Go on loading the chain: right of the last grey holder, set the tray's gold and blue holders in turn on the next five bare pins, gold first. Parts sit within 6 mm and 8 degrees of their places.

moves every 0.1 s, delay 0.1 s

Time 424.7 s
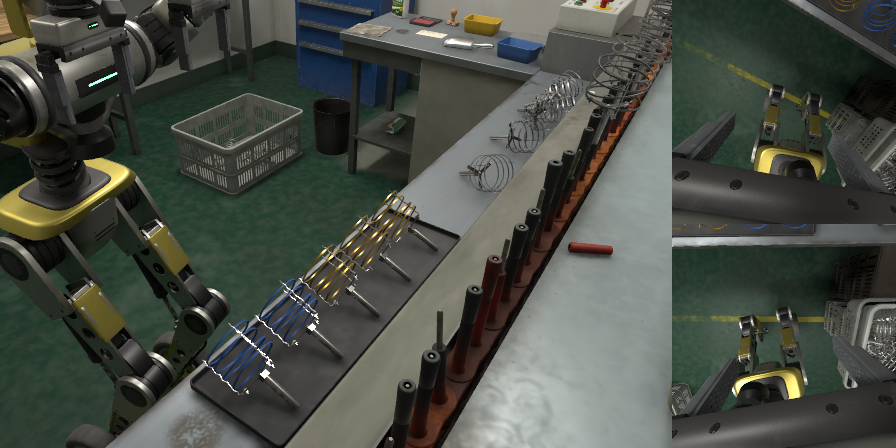C536 R418581428500600500461500408110e376540370 L445581482500600500462500408110e463540551

hold
B504500501
B515500502
B530500504
B544500506
B554500508
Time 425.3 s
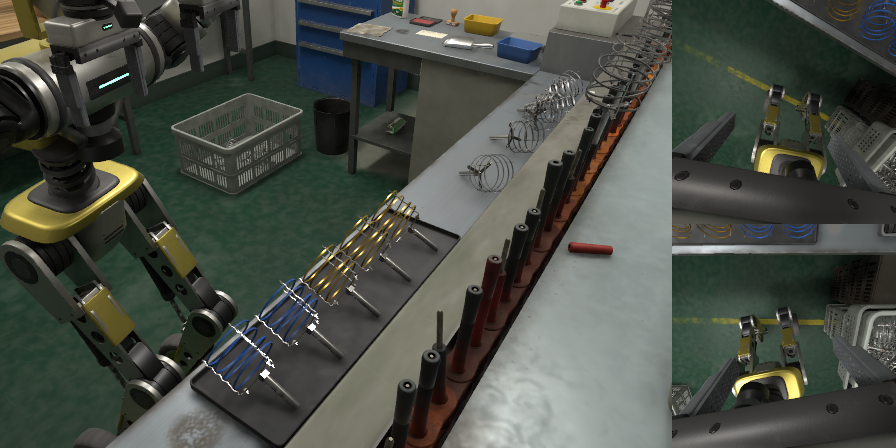C536 R425581425500600500462500407110e382540368 L453580480500600500462500407110e468540549

B558501508
B558501508
B553500508
B545500507
B532500505
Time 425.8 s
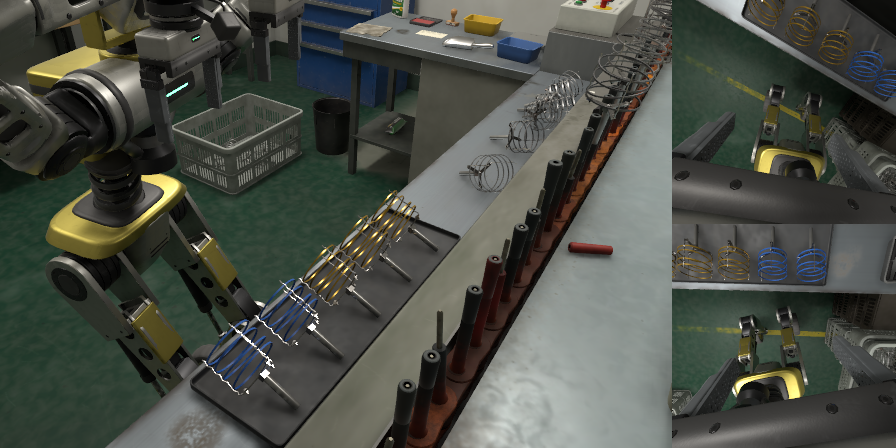C536 R456581415500600500465500406110e413540357 L481581470499600500465500406110e493540541

B517500502
hold
hold
hold
hold
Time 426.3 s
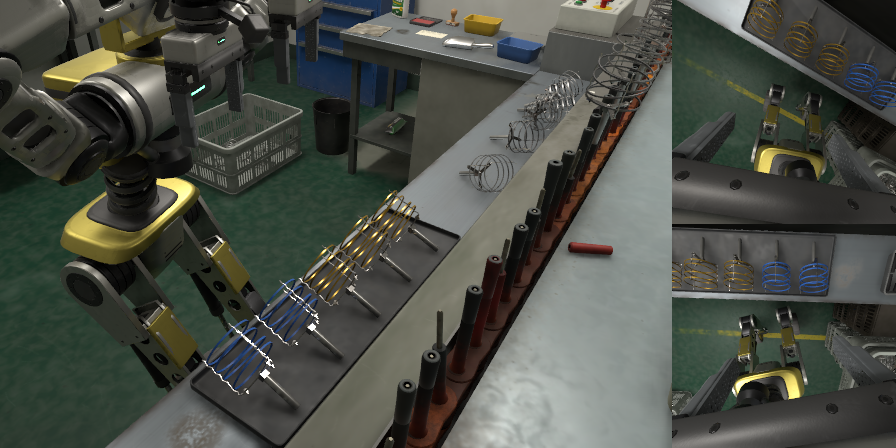C536 R461581413500600500465500406110e423540354 L487580469500600500466500406110e501540538

hold
hold
hold
L508508499500498500460
L517517499500493500460
L527524498501482501460
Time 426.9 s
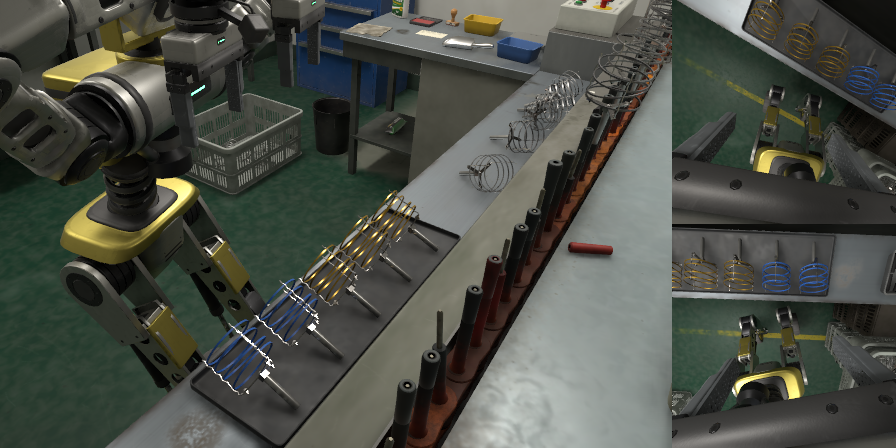C536 R462581413500600500465500406110e423540354 L489583468500600500468500405092e502540538

L532526498501472501463
L531525498501465501500e503505502
L528522498501461501500e501501500
L526519498502460500500e501501498
L526519498502461500500e502501496
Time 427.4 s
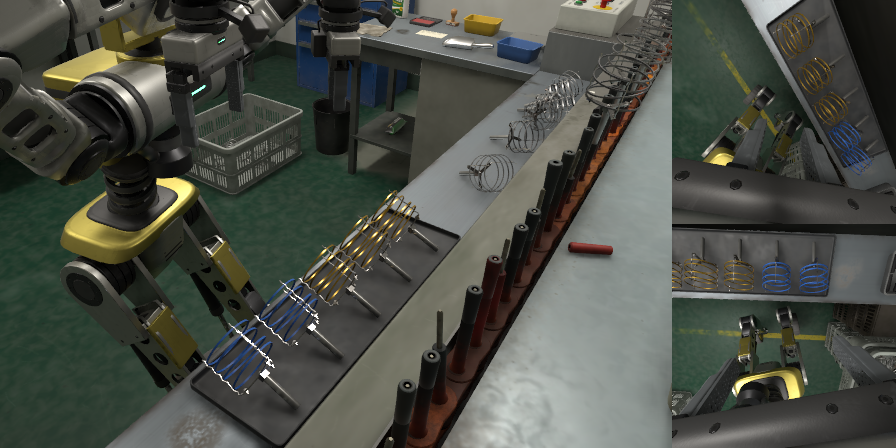C536 R462581413500600500465500406110e423540354 L505596468497600501526502404040e505544539

L527519498502461500500
L526519498502460500500
L526519498503460500500
L526519498503461500500e503500490
L526520498503461499500e503499489
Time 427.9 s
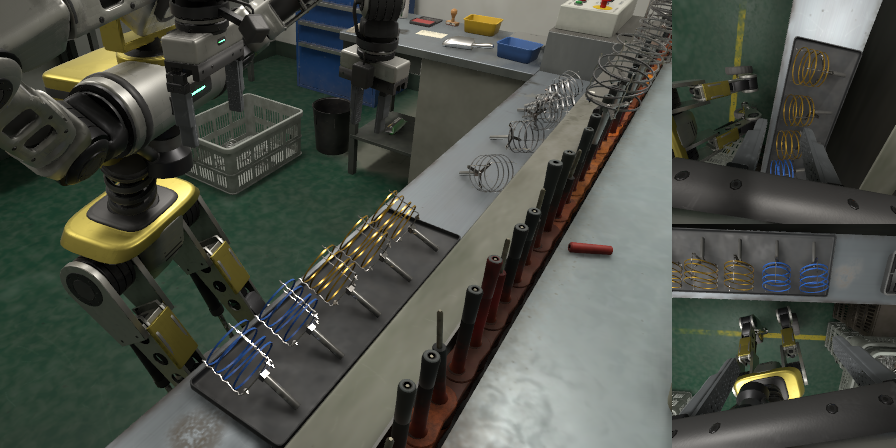C536 R462581413500600500465500406110e423540354 L519606467494600504584507447040e507546536

L526520499503460499500e504501488
L525520499504460499500
L525521498504461499500
L524521498504461499500e510511488
L523523499504460499500e511514489
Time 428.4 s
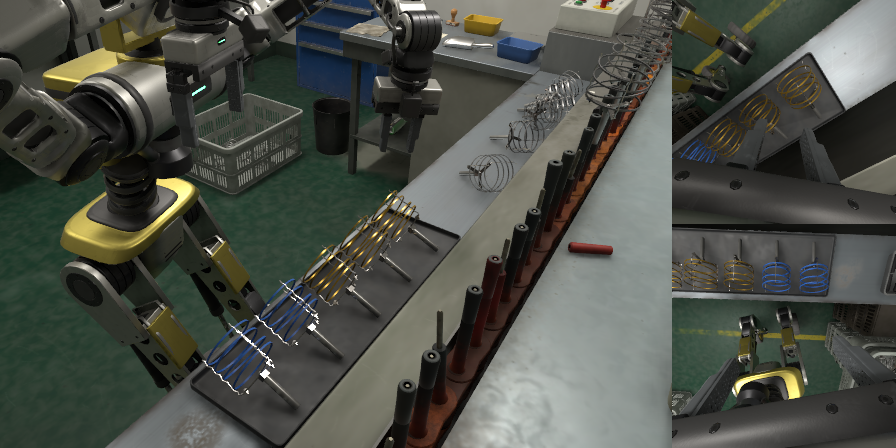C536 R462581413500600500465500406110e423540354 L533617466492599506598507518040e510547529

L523524498504460498500e512518490
L523527498504462498500e511519489
L523533498504466499500e512524488
L523538498504471499500e513529488
L519541499502483499500e511527489
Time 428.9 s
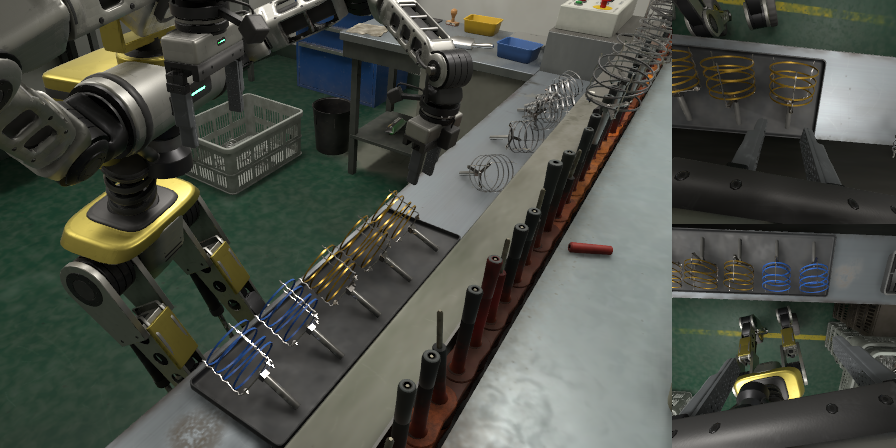C536 R462581413500600500465500406110e423540354 L545633465489599507564502577040e516557523

L513539499501493499500
L507530499
L503520500
L501510500
hold
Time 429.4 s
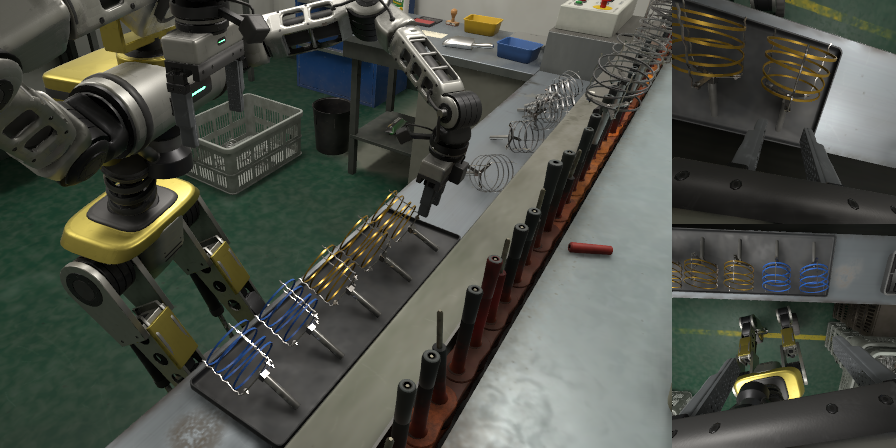C536 R462581413500600500465500406110e423540354 L551649465489599508555500584040e520568518

hold
hold
hold
L498516502499501500500e503512504
L496534503499501500496e505523504
L495545504500501500500e505527500
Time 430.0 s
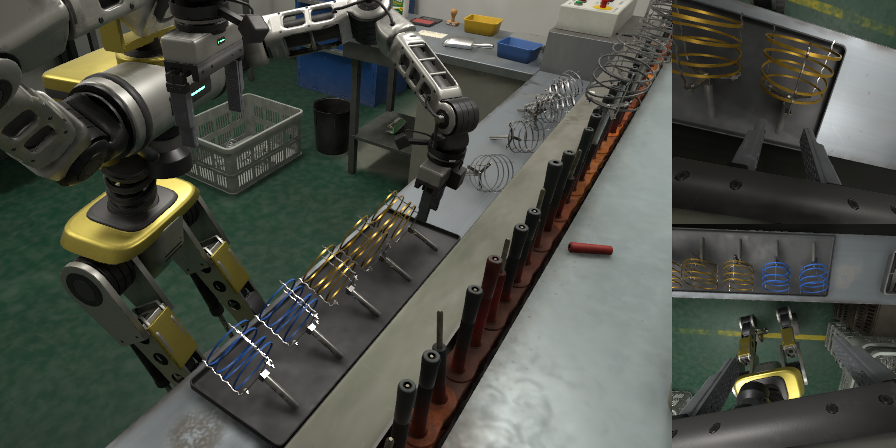C536 R462581413500600500465500406110e423540354 L550654466489599507556500583038e521570518

L496544503500501500496e504525496
L497532502
L498517501
L499506500
hold
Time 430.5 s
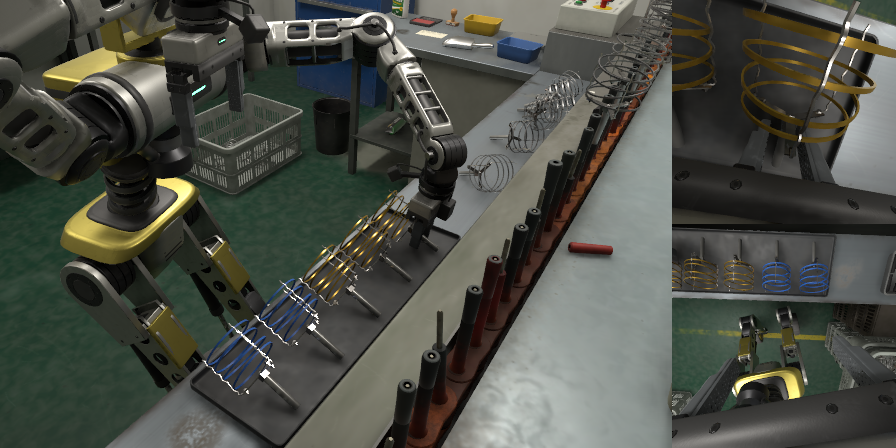C536 R462581413500600500465500406110e423540354 L548670467489599507556500583032e522581518

hold
L500499500500500500468
hold
hold
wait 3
L500487500
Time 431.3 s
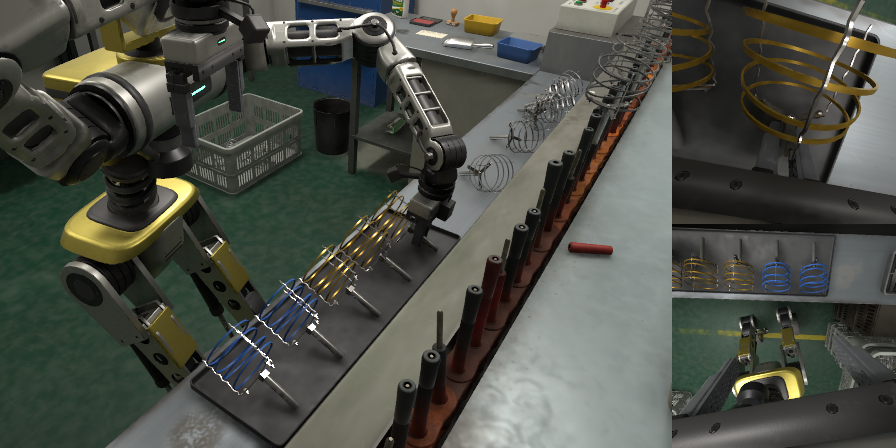C536 R462581413500600500465500406110e423540354 L548670467489599507556500583011e522581518

L500473499
L501458497499504498500
L502450495497510497500
L503449493494521494500
L504455491492531491500
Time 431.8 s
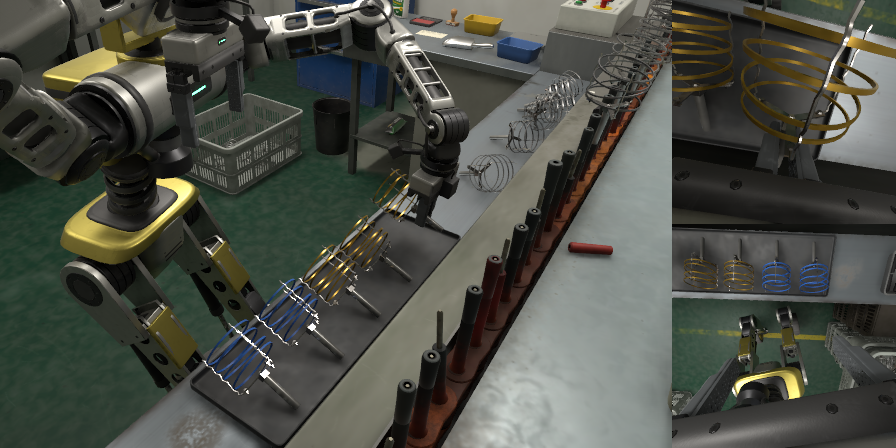C536 R462581413500600500465500406110e423540354 L549654466492600506562500578011e521572521

L504462489492536488500e492480518
L505467488492538486500e492483517
L505468488494538484500
L505468488497538483500
L505469486499538482500
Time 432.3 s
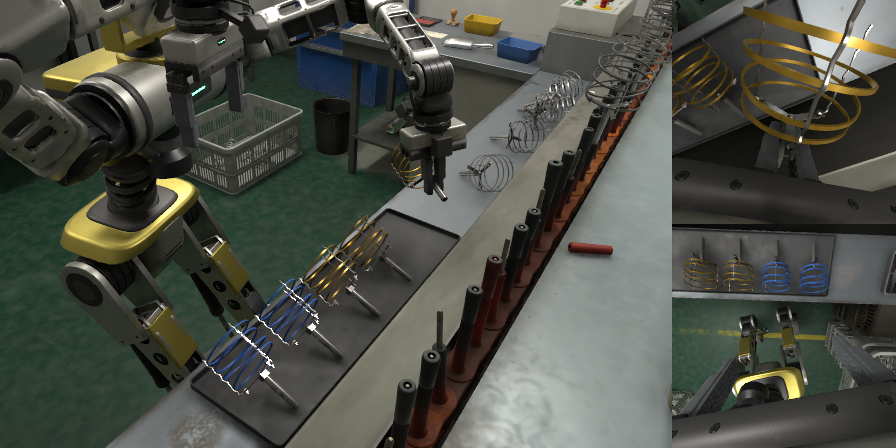C536 R462581413500600500465500406110e423540354 L551633460515598490596488525011e517563531

L506470485500537481500
L506470484502536479500
L506469483503535478500
L507470482505534476500e495489501
L507471481507533475500e495488499
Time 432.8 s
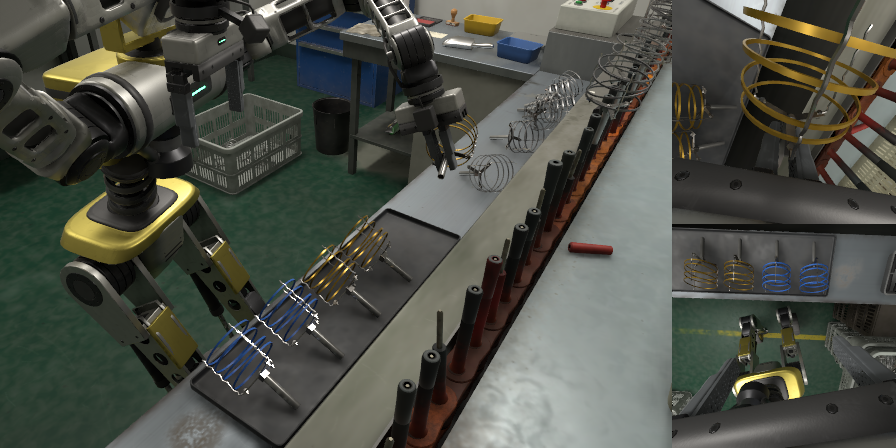C536 R462581413500600500465500406110e423540354 L554617452538589473580454460011e514558535

L507472480509531474500e496489496
L508472479510530473500e497491495
L508473478512529472500e497490493
L508474477513527471500e497490491
L510475476514525469500e497490488
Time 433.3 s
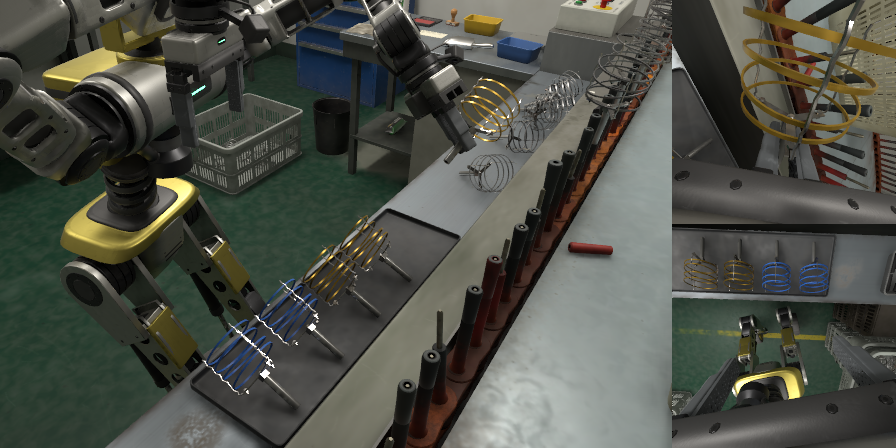C536 R462581413500600500465500406110e423540354 L559602441558571460516442420011e512553533

L511476476515523469500
L512476474516521468500
L514478472517519469500
L517481468515515473500
L519485467512511478500
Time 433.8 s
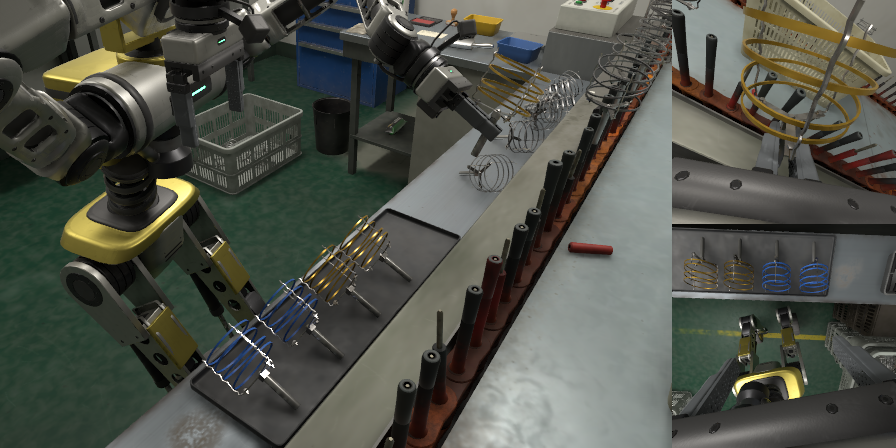C536 R462581413500600500465500406110e423540354 L565589427572547449454478414011e511548524

L517491474507506486500
L513496483502502494500
L507498492
L502500498500500500500
hold
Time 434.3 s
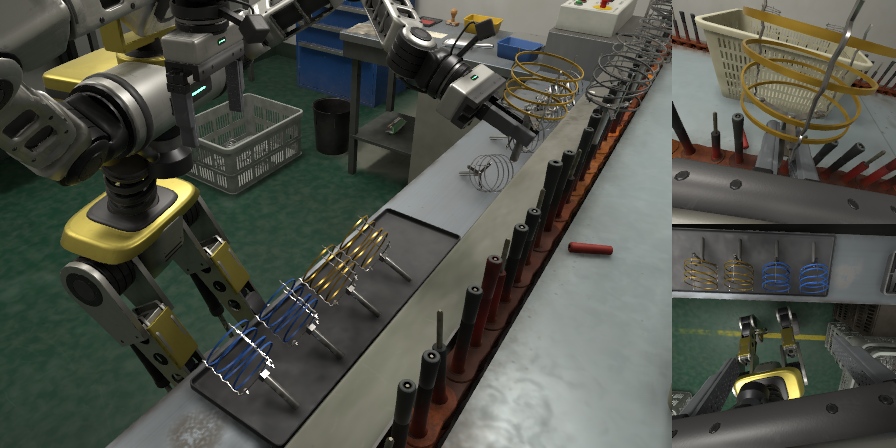C536 R462581413500600500465500406110e423540354 L573584415576537447443500418011e512548512

hold
hold
hold
L505498508
L511496518e499497515
L520494528500501498500e499498522
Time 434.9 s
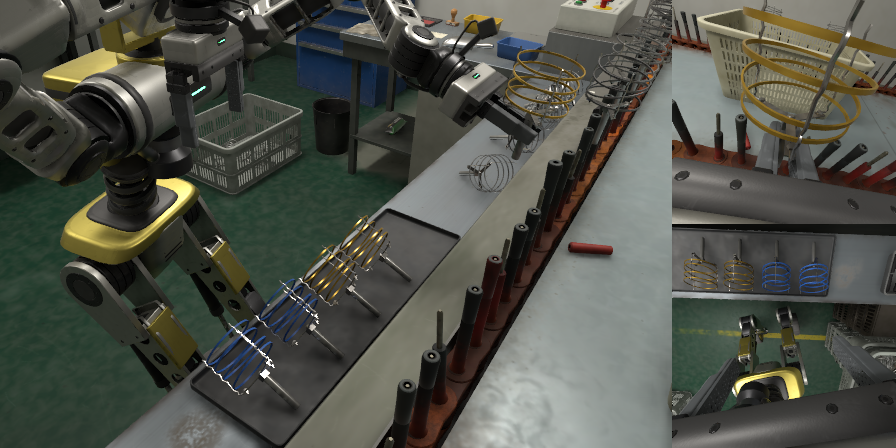C536 R462581413500600500465500406110e423540354 L575584418576537447443500418011e512548513

L528492532501501497500
L537493526502500496500
L542494516502499496500e507513503
L540499503501500497500e510517490
L534502494500500498500
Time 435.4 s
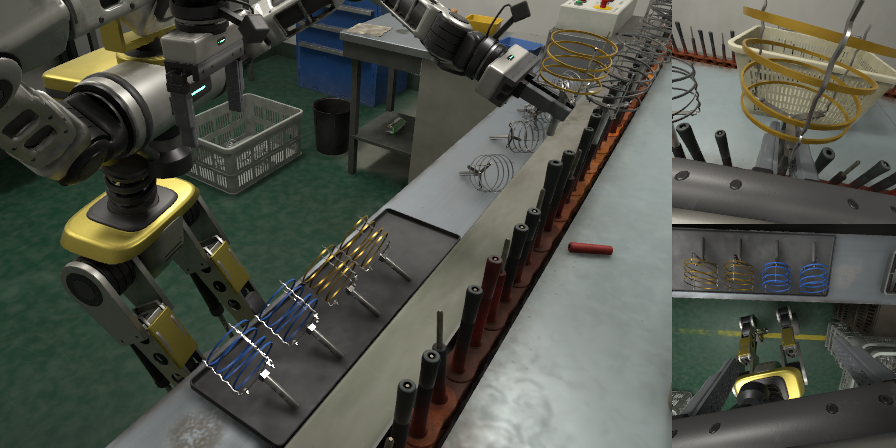C536 R462581413500600500465500406110e423540354 L592581430578534447442505418011e513550521

L524503489500500498500
L515502490
hold
L501500499
hold
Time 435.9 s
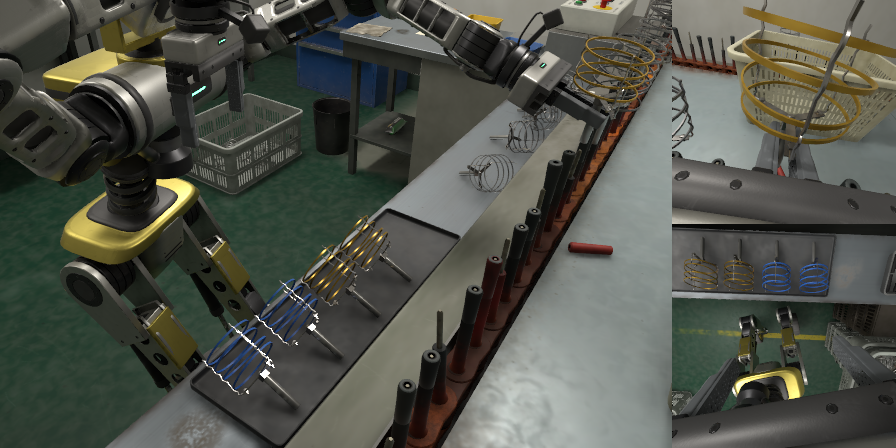C536 R462581413500600500465500406110e423540354 L602582427578532447442507419011e516555513

hold
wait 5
L500505500501500500500
L500510500
L500513501
L501511502
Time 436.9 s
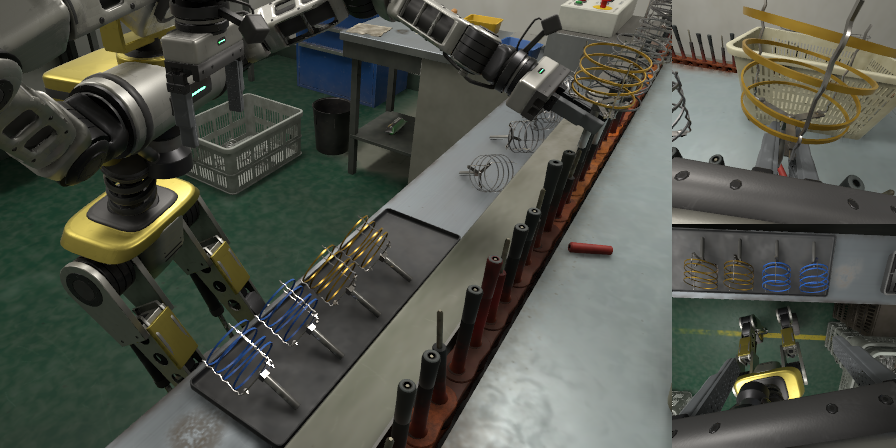C536 R462581413500600500465500406110e423540354 L602585426578533447442507419011e516556513

L500507501
hold
hold
hold
L500515502
L500529503
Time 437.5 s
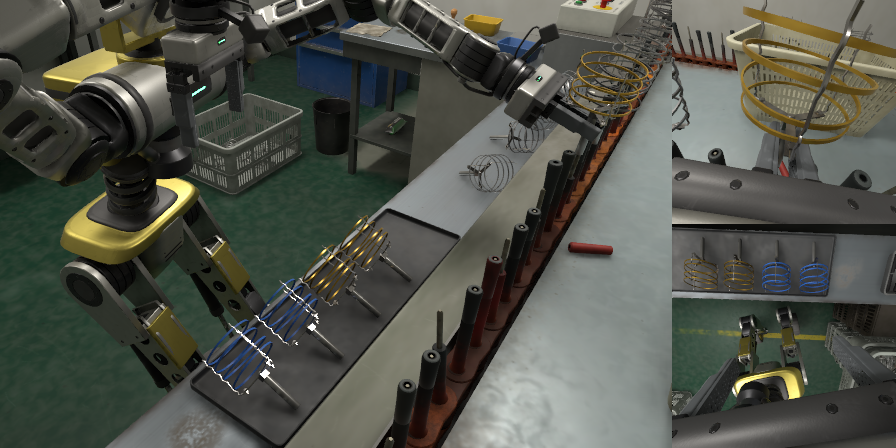C536 R462581413500600500465500406110e423540354 L602587427578533447442507419011e517558514

L500530503
L499519502
L499509501
L499504500
hold
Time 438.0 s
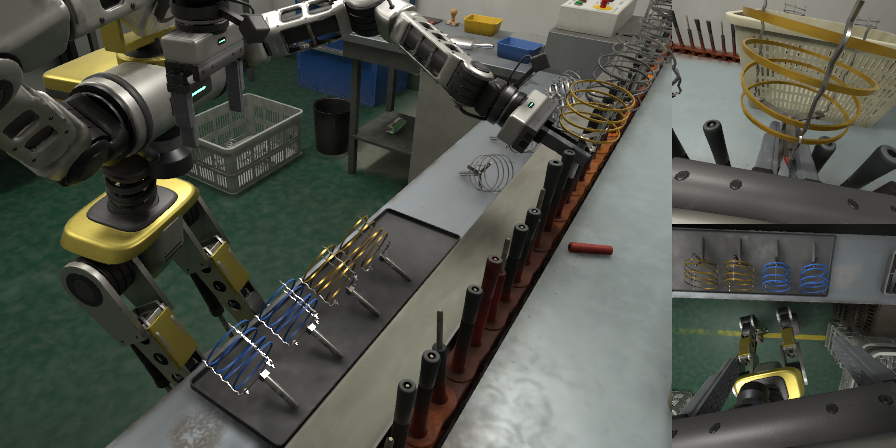C536 R462581413500600500465500406110e423540354 L602599428579532447442507419011e520566516

hold
L499500500500500501510
L499500500500500501508
hold
hold
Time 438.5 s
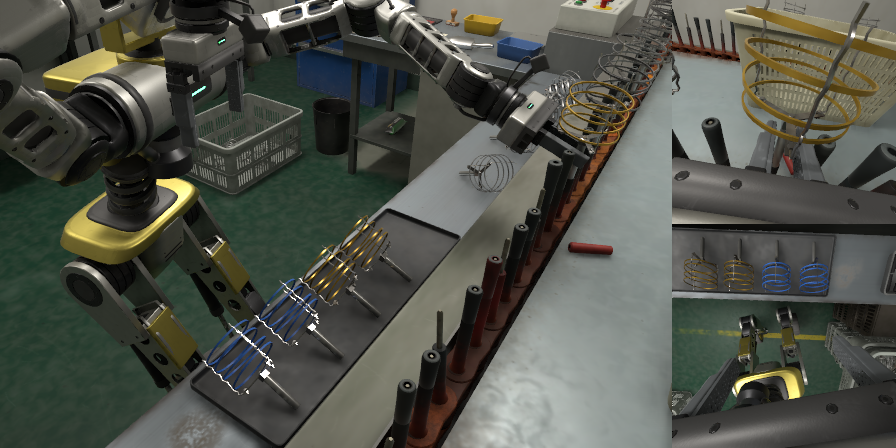C536 R462581413500600500465500406110e423540354 L601599428578533447442507419019e520565516

L496500504
L488500509
L477500516500502500500
L467500521500506500500
L467499521500508500521
